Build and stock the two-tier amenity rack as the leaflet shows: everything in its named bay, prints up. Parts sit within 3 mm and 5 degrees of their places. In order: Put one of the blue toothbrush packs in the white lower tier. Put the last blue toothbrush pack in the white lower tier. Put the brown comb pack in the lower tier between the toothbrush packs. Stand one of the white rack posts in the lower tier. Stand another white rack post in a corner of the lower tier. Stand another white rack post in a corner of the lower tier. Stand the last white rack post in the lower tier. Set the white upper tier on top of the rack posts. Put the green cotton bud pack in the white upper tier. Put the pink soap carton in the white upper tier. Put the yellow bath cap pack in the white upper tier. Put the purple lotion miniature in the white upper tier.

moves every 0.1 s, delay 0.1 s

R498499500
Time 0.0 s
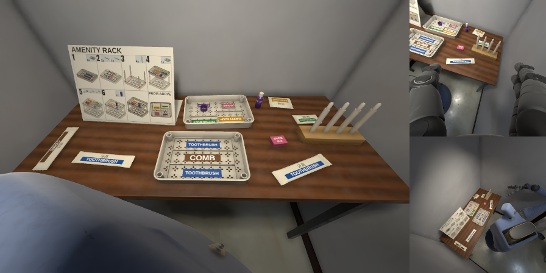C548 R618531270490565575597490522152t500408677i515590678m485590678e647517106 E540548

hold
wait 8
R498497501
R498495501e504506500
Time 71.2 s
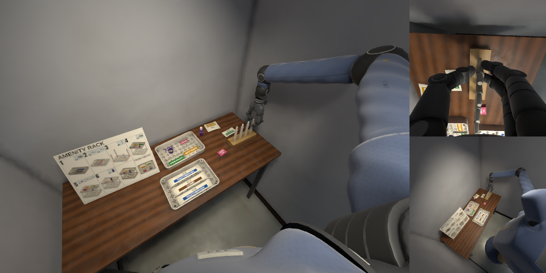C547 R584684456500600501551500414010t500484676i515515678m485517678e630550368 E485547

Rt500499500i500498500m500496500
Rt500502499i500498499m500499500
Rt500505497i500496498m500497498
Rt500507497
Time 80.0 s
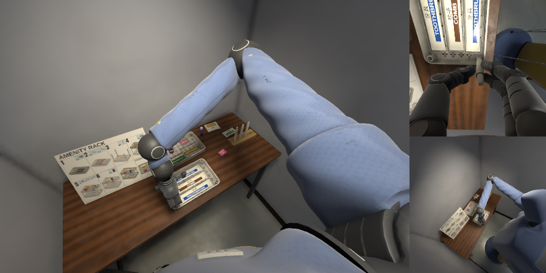C547 R463685324500600500551500414012t500483676i515516678m485518678e535553389 E485547

Rt500498500
Ri500501500
R500495499t500494500i500506500m500505500
R500487499t500494500i500506500
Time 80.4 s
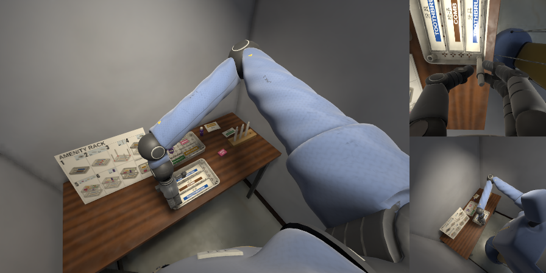C547 R463685324500600499551500414016t500480676i515518678m485519678e535553389 E485547

R499478499e504480500
R499469499
R502461501501500501500
R507457507502500502500
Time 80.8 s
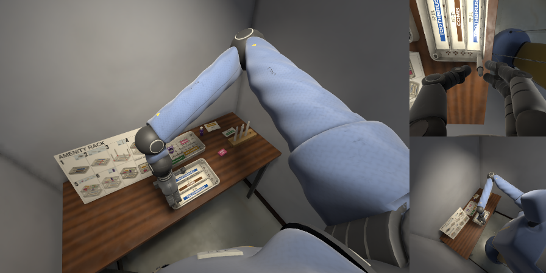C547 R463674324499600500551500414027t500474676i515524678m485524678e535545389 E485547

R516459515505500504500
R525465525509500506500e548468499
R531471532511500508500e559474497
R534477535512500508500e566483496
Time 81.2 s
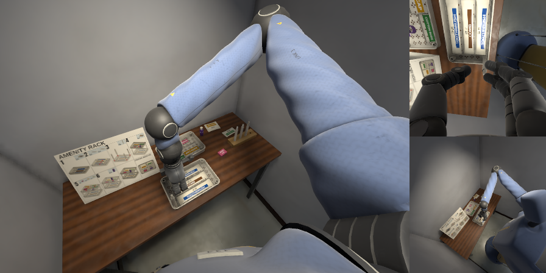C547 R471658333492599509551512415027t500474676i515524678m485524678e549531389 E485547

R536482537512500507500e571491494
R537487538509500504500e570496490
R536490539506501500500
R536492540505501498500
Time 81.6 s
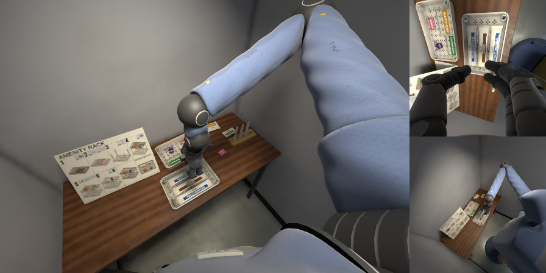C547 R483652347483596522549527417027t500474676i515524678m485524678e576525386 E485547

R536494540504501497500
R536496540503501497500e559503482
R536497540503501497500e555502480
R536497540503500497500e551505479
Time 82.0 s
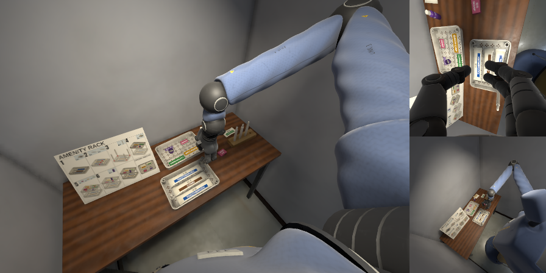C547 R501650367487595527549530418027t500474676i515524678m485524678e601525380 E485547

R537499540502500497500e548507478
R536499540502501497500
R536501541503501497500
R536501540503501497500
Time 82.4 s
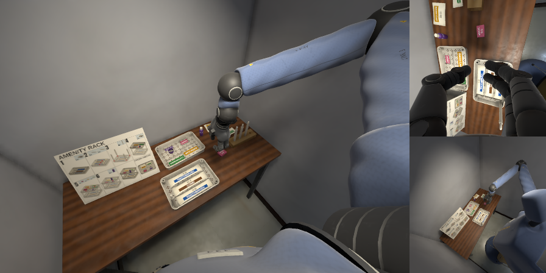C547 R516650385491595529550530419027t500474676i515524678m485524678e620527372 E485547

R537502540502501497500e533509480
R537503540502501497500e529506481
R537503541502500497500
R536504540502500497500
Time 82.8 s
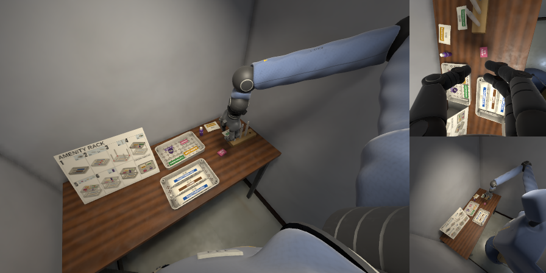C547 R532652402495595531551530419027t500474676i515524678m485524678e634529364 E485547

R536505539502501497500
R536506539502501497500e517508488
R536506540e514505489
R535506540501500498500e512507491
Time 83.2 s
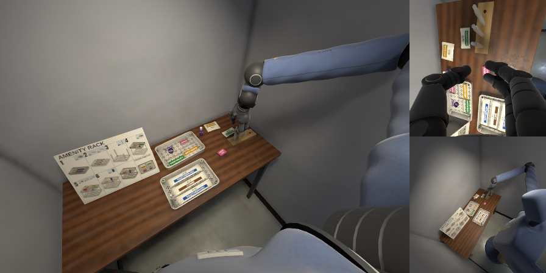C547 R547655419499595533551529419027t500474676i515524678m485524678e642533358 E485547

R536506540501501497500e509509494
R536508540500501497500e504508498
R535508539e501507500
R532508536500500498500
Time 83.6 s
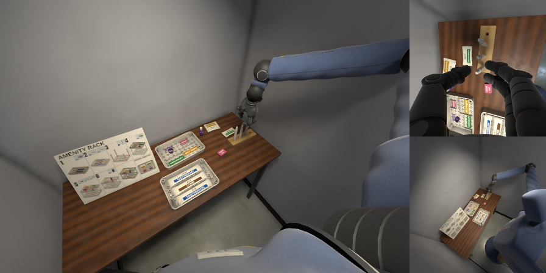C547 R562659437502595532552526418027t500474676i515524678m485524678e645535356 E485547

R527506530
R519504521
R511502512
R504500504
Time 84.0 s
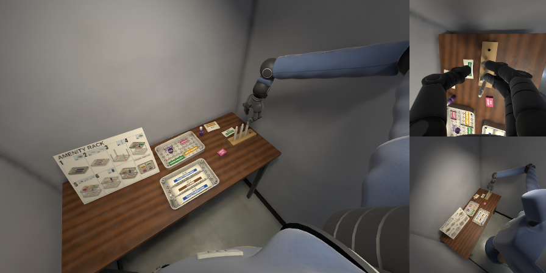C547 R573662449503595531552525418027t500474676i515524678m485524678e646537355 E485547

R500498500
hold
hold
hold
hold
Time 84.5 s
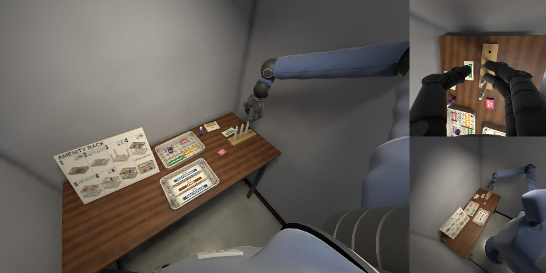C547 R574662450503595532552526418027t500474676i515524678m485524678e646537355 E485547

hold
hold
hold
R498497498
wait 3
R499503500493500501500
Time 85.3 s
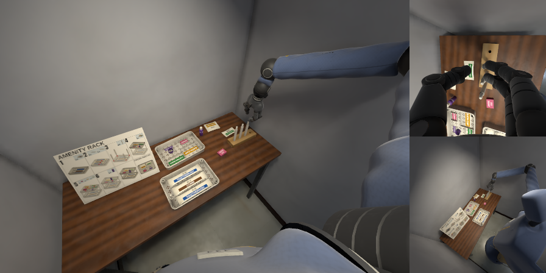C547 R573662449503595532552526418027t500474676i515524678m485524678e646537355 E485547

R499509501485500501500
R498516503478500502500
R498522503477500502500
R498526501484500501500e465512526
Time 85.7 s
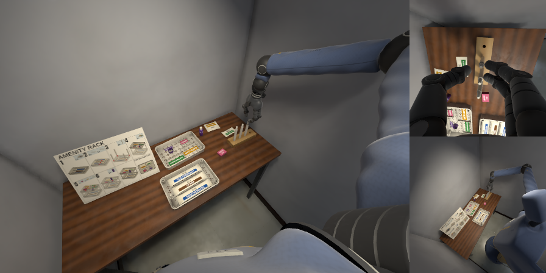C547 R573667450501600510551508415028t500474676i515524678m485524678e638538362 E485547

R499528498t500504500i500496500m500497500e480514515
R500525497499500500500t500502500i500498500m500499500e490515508
R501522497t500504499i500497499m500497499e494515505
R500516499t500505500i500495500m500496500
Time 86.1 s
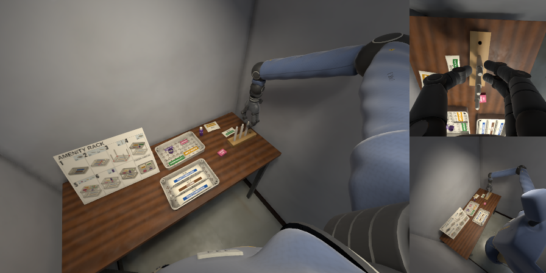C547 R573678449500600499551499414023t500476676i515522678m485523678e629543368 E485547

R499512499
R498505499m500497501
Rt500504500i500495500m500496500
R499498498t500504500i500495500m500496500
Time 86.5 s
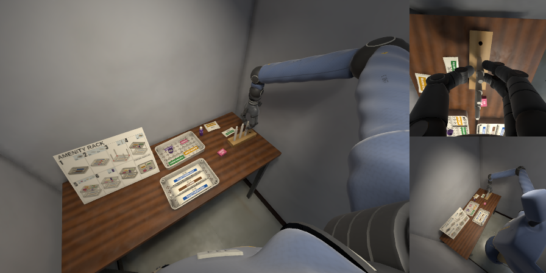C547 R573683450500600499551499414015t500481676i515518678m485519678e628545369 E485547

Rt500504500i500495500m500495500
Rt500504500i500495500m500496500
Rt500504500i500495500m500496500
Rt500501500i500499500m500499500
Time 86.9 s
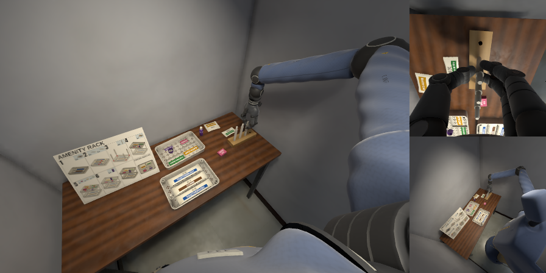C547 R573683450500600500551500414006t500485677i515513678m485515678e628545370 E485547

Rt500503499i500498499m500498499
Rt500505497i500496497m500496498
Ri500496498
R500497499t500506497i500495498m500495498
R499491499t500506498
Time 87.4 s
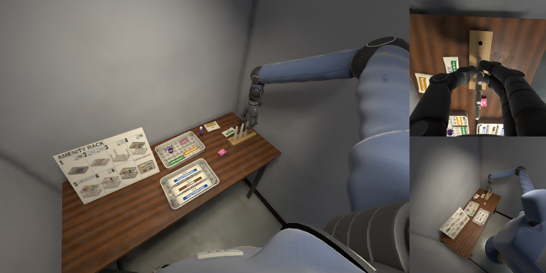C547 R573683450500600500551500414004t500486676i515512678m485514678e628545370 E485547

R499484499
R498475500
R495469501502500500500
R482464502507500499500
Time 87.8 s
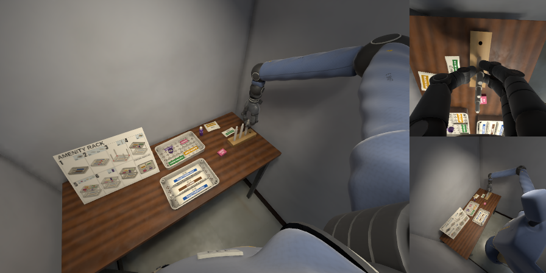C547 R573678450500600500551500414004t500486676i515511678m485514678e629543369 E485547

R469463500513500499500e505484495
R457469490517500500500
R452477478519500501500
R450486470517500502500
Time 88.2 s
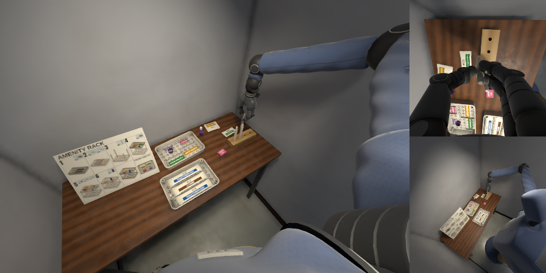C547 R562665450501599516551513415004t500486676i515511678m485514678e633536365 E485547

R451490468513500502500e500499500
R451494466507500503500
R452495466503500503500
R453497465500499503500
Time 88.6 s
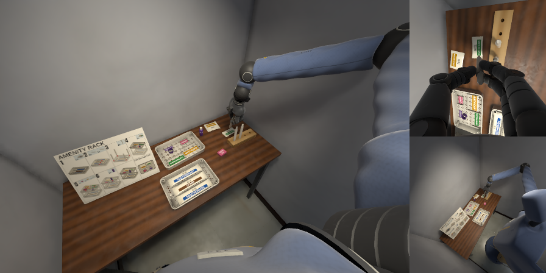C547 R542660438498594535551531420004t500486676i515511678m485514678e633535366 E485547

R454497465499499503500e479499513
R454498465498499503500e477499514
R454499464498499503500e474500515
R454501463498499503500e473502515
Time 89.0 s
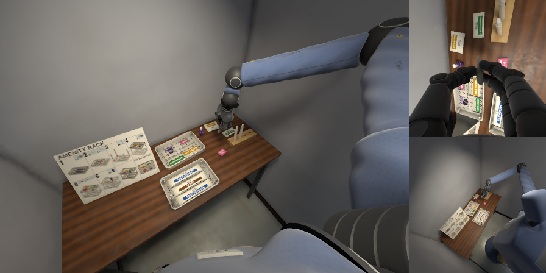C547 R523660424494594534550533420004t500486676i515511678m485514678e624535371 E485547

R455502464498500503500e471502515
R455502463498500503500
R455502463498499503500
R455503463498499503500
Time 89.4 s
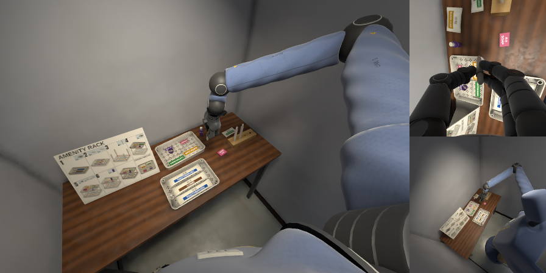C547 R504661409490594532549533419004t500486676i515511678m485514678e611535378 E485547

R455503463498499503500e464505514
R455504463498499503500e463505513
R454504463498499503500e459508513
R454506463497499502500e459508512
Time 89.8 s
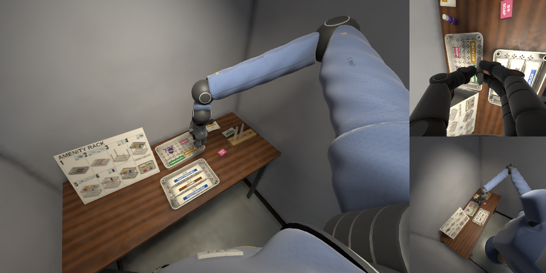C547 R486663394486594530549533419004t500486676i515511678m485514678e595536384 E485547

R455506464496499501500e456508511
R456507464494500500500e452508509
R455506465492500498500
R454507465489500495500
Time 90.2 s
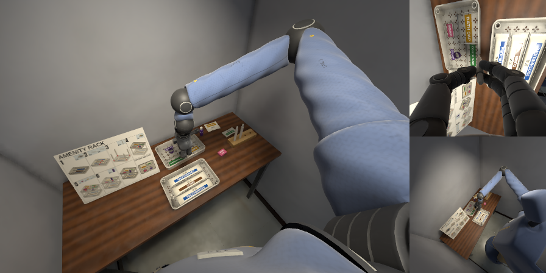C547 R468666379484596525549529418004t500487676i515511678m485514678e574539389 E485547

R453508467486499492500
R455509469487499491500e438510501
R459509472489500492500e442509498
R469507478493500494500
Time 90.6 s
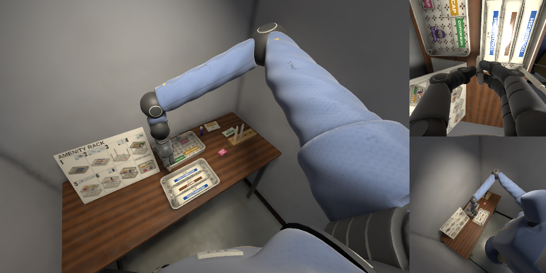C547 R449669365494600507551509415004t500487676i515511678m485514678e548542390 E485547

R480505485496500497500
R491501492
hold
hold
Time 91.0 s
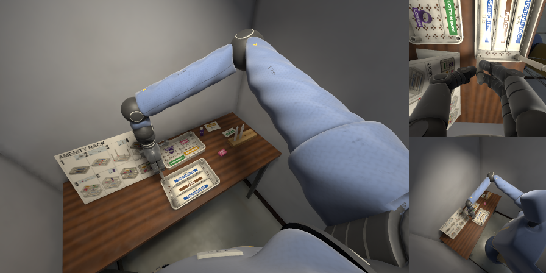C547 R441673359500600500551500414004t500487676i515511678m485514678e535545389 E485547

hold
hold
hold
hold
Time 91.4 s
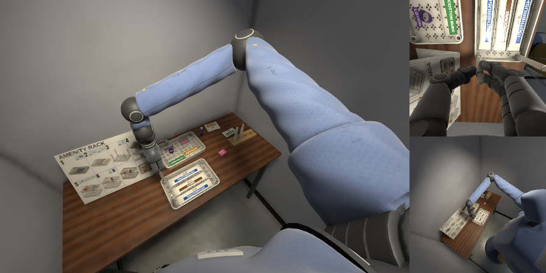C547 R440673359500600500551500414004t500487676i515511678m485514678e535545389 E485547

hold
hold
hold
R500500499
hold
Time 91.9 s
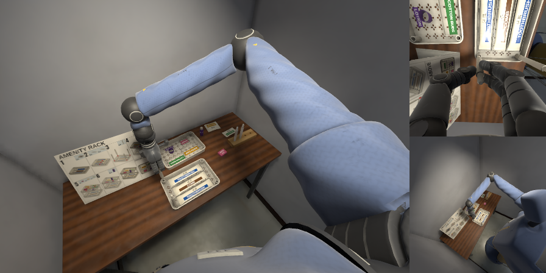C547 R440673359500600500551500414004t500487676i515511678m485514678e535545389 E485547

hold
hold
R500504499499500500500
R501510500497500501500
R501514500
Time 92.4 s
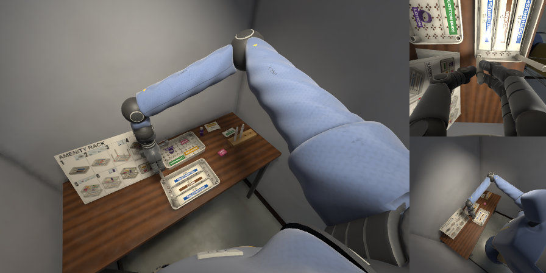C547 R441673359500600500551500414004t500487676i515511678m485514678e535546389 E485547

R501514499499500501500
R499514498
R499513499
R499511499
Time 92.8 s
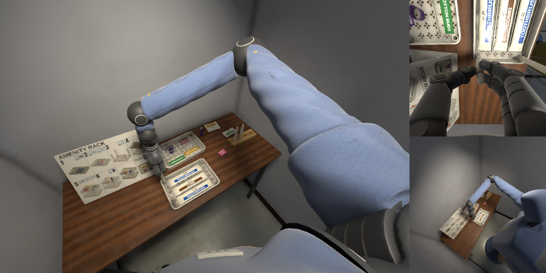C547 R441679359499600497551498414004t500487676i515511678m485514678e537551389 E485547

R500509499
hold
R500501498
hold
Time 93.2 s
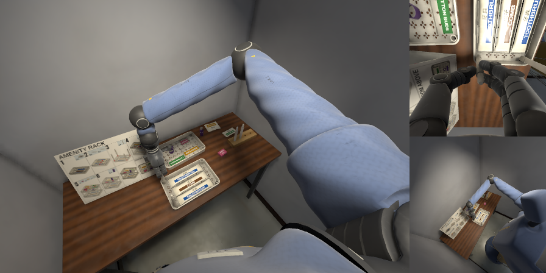C547 R441684359499600497551498414003t500487676i515511678m485514678e536554389 E485547

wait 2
Rt500503499i500498499m500498499
Rt500499500i500499500m500499500
Rt500498500i500502500m500502500
Rt500497500i500503500m500503500
Rt500497500i500505500m500505500
R499499499t500496500i500505500
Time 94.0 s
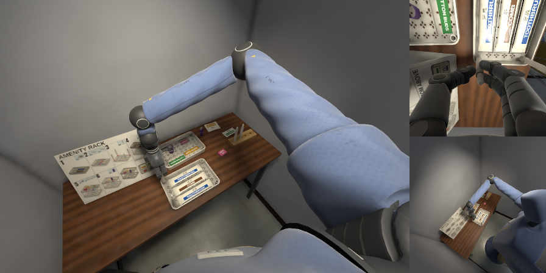C547 R441684359499600497551499414007t500484676i515512678m485515678e536554389 E485547

Ri500504500m500503500
Ri500503500m500501500
R499494499t500493500i500508500m500506500
R499486499
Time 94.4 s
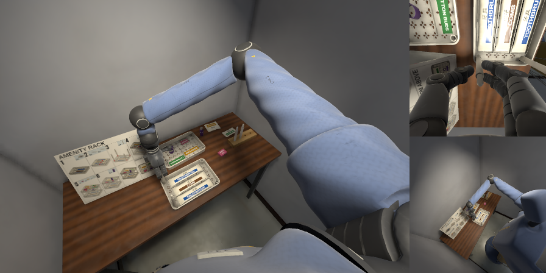C547 R441684359499600497551499414015t500481676i515517678m485519678e536554389 E485547

R500476499
R500467498e505478500
R504460501502500501500e511471500
R513456507504500502500e523468500
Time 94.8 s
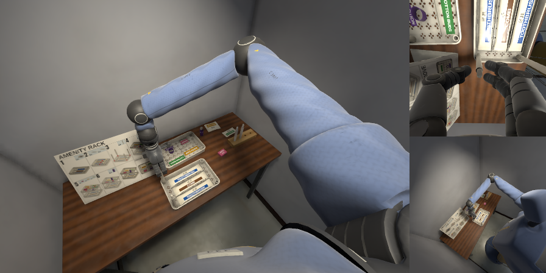C547 R441677359498600498551499414027t500475676i515524678m485524678e538548389 E485547

R525460514508500505500
R536468520512500508500
R543474525515500509500
R545480528515501508500e564487495
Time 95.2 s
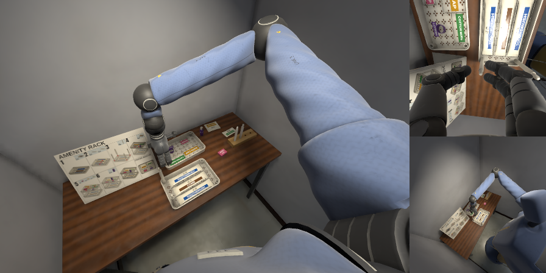C547 R451659365491599509551512415028t500474676i515524678m485524678e554536390 E485547

R545486528512501505500e562492493
R545489529509501502500e559494491
R545493530506500499500e557499490
R546494531503500498500e554498487
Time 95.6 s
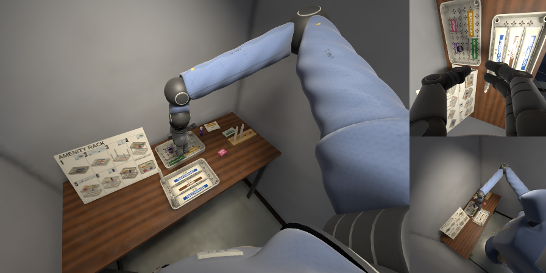C547 R469653378482595526548531418028t500474676i515524678m485525678e578531387 E485547

R547496531502501497500
R546497530502501497500
R546499530502501496500
R547500531502501496500e545502483
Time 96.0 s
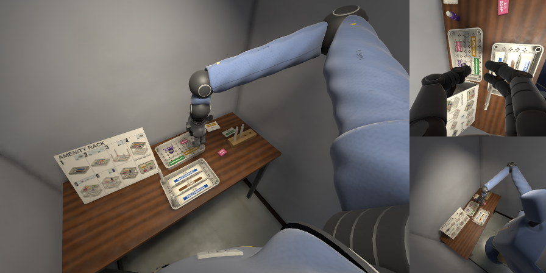C547 R488651391485594529549533419028t500474676i515524678m485525678e600531381 E485547

R546501531502501496500e541502483
R546501531502501497500e539505482
R546502530502501497500e539506481
R546503530502500497500e536507481
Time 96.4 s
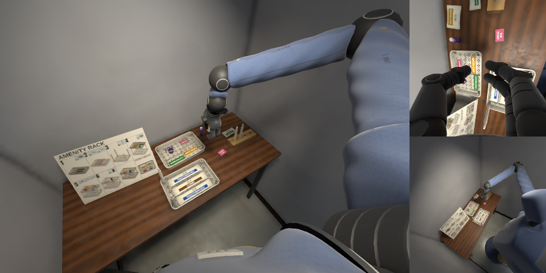C547 R508652405490594532550532419028t500474676i515524678m485525678e617532375 E485547

R546504530502500497500e532509482
R546505530502501496500e530509483
R547506531501501496500e526507484
R545506531500501496500
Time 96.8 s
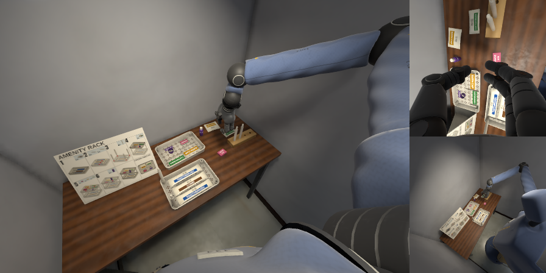C547 R525654417494594533551532420028t500474676i515524678m485525678e630534367 E485547

R545507530500501496500
R545508530499501497500
R545508529499501497500e516508489
R542508528e512504491
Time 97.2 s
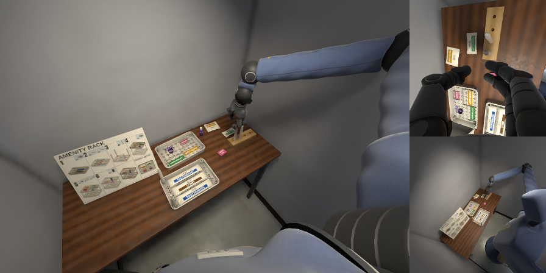C547 R547658432499595532551528419028t500474676i515524678m485525678e639537361 E485547

R534506523500500498500e511506492
R525505516e507506495
R513502508
R505499503
